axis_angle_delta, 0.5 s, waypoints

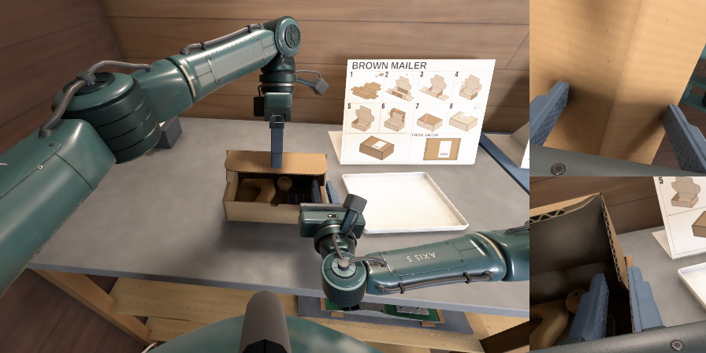R 469 -125 110, 100 -4 -9, -4 -100 1, 20. L 495 -23 179, -39 1 -92, -92 3 39, 88. Base. Head 0 43. Camera 112 0 475, 73 0 -68, 0 -100 0

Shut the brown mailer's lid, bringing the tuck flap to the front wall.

right position: -2.5 -3.8 0.7; rotation: -0.40 0.82 0.40 37.5; gripper: 6.1
left position: 0.0 0.0 0.0; rotation: 0.15 0.43 0.89 0.1; gripper: 8.8
base: 0.0 0.0 0.0
